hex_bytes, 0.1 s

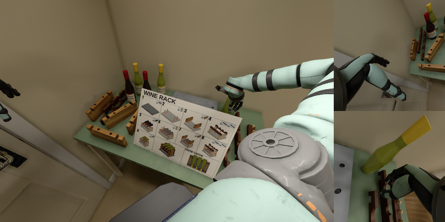R 373 493 461, -2 99 -11, 90 6 42, 23, tips 13 21 105, 20 57 106, 5 57 105. L -393 229 222, 0 100 0, 52 0 -85, 81, tips 13 10 103, 18 -89 104, 3 -90 105. Base. Head -32 46. Camera 607, 2 74 67, 100 -2 0

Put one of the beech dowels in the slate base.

74F8D385C7EE82C8B0B68800800800800800800800800800800800800800800800000800800800800800800800800800800800800800800
